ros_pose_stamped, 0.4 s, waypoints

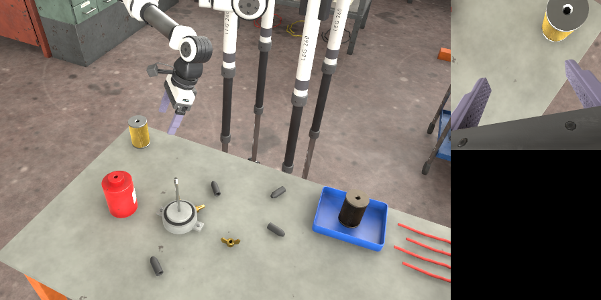R 614 -22 129, 31 -26 -92, -57 -82 4, 90. Camera 1217 595 808, -60 -41 -68, -58 81 2
pose: {position: {x: 0.6136, y: -0.0221, z: 0.1288}, orientation: {x: 0.936, y: -0.286, z: 0.189, w: 0.079}}
gripper: {position: 0.0900}

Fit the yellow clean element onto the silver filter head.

pose: {position: {x: 0.6292, y: -0.1017, z: 0.1248}, orientation: {x: 0.883, y: -0.399, z: 0.225, w: 0.104}}
